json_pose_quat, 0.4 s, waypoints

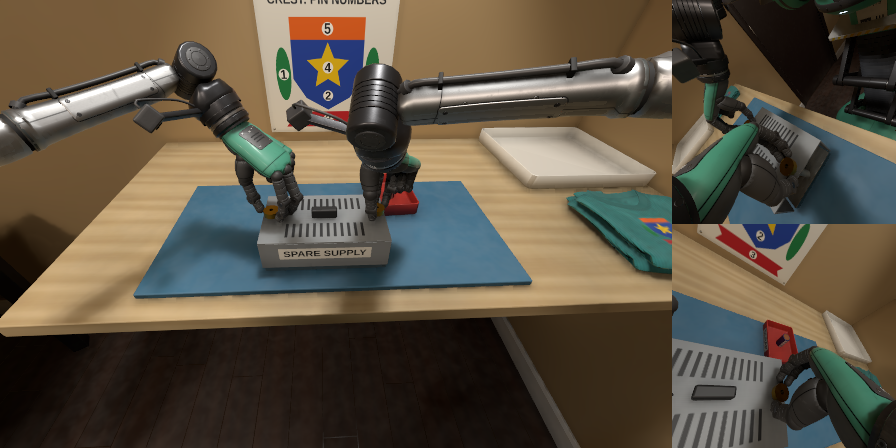R 535 -95 102, -1 -1 -100, 89 -46 0, 28, tips 15 25 124, 24 68 125, 6 68 126, -10 43 56, -22 41 51. L 534 84 101, 1 0 -100, 42 91 1, 27, tips 16 -26 124, 24 -67 125, 6 -68 125, -10 -43 56, -22 -42 51. Base. Head -3 33. Camera 150 -4 392, 76 -4 -65, -5 -100 1
{"right": {"position": [0.535, -0.095, 0.102], "rotation": [0.004, 0.855, 0.518, -0.005], "gripper": 0.028, "thumb": [0.015, 0.025, 0.124], "index": [0.024, 0.068, 0.125], "middle": [0.006, 0.068, 0.126], "ring": [-0.010, 0.043, 0.056], "little": [-0.022, 0.041, 0.051]}, "left": {"position": [0.534, 0.084, 0.101], "rotation": [0.004, 0.217, 0.976, 0.002], "gripper": 0.027, "thumb": [0.016, -0.026, 0.124], "index": [0.024, -0.067, 0.125], "middle": [0.006, -0.068, 0.125], "ring": [-0.010, -0.043, 0.056], "little": [-0.022, -0.042, 0.051]}, "base": [0.000, 0.000, 0.000], "head": [-0.051, 0.568]}

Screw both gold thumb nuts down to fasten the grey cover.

{"right": {"position": [0.534, -0.097, 0.101], "rotation": [0.005, 0.555, 0.832, -0.005], "gripper": 0.031, "thumb": [0.015, 0.024, 0.124], "index": [0.024, 0.069, 0.125], "middle": [0.006, 0.071, 0.126], "ring": [-0.010, 0.041, 0.060], "little": [-0.021, 0.039, 0.056]}, "left": {"position": [0.532, 0.085, 0.101], "rotation": [0.000, -0.212, 0.977, -0.002], "gripper": 0.031, "thumb": [0.015, -0.024, 0.124], "index": [0.024, -0.071, 0.125], "middle": [0.006, -0.070, 0.125], "ring": [-0.010, -0.040, 0.062], "little": [-0.022, -0.040, 0.056]}}
